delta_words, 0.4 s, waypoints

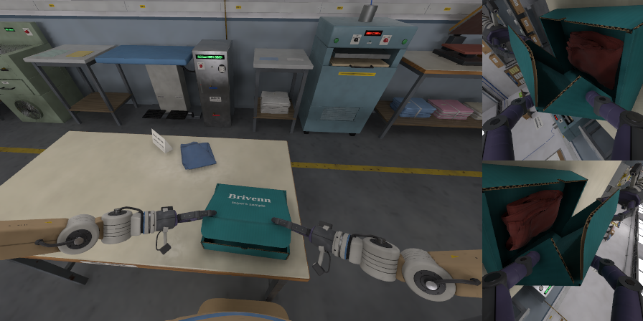R 123 523 248, -77 37 52, -54 -82 -20, 62, tips 0 -39 147, 0 39 147. L -106 524 277, 89 34 31, -44 84 31, 62, tips 0 39 146, 0 -39 147. Base. Camera 677, 0 71 70, 100 0 0

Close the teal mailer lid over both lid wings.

R right 2 down 22 near 8 tipaway 6 tipright 1 close 15t500502499i500497500 L left 1 down 22 near 9 tipaway 6 tipright 1 close 4t500498501i500502500 B500500500
